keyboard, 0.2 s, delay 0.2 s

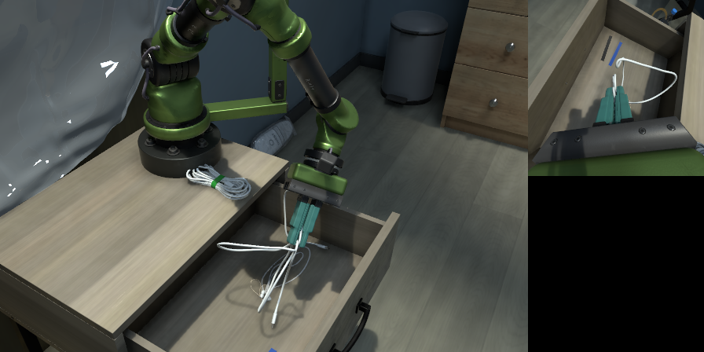R 56 597 631, -32 74 -59, -93 -36 6, 6. Camera 1133, 0 59 81, 100 0 0

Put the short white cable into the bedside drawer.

> a11 f22 s21 x6
